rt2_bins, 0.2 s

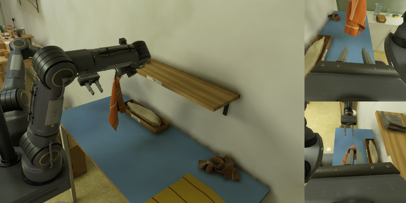R 458 -118 404, 13 76 -64, 98 -1 20, 7. L 446 99 229, 1 -88 -47, -100 -1 0, 42. Base. Camera -74 -911 784, 60 64 -48, 75 -66 6

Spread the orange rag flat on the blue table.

0 128 128 128 128 128 128 243 128 128 128 128 128 128 158 128 128 128
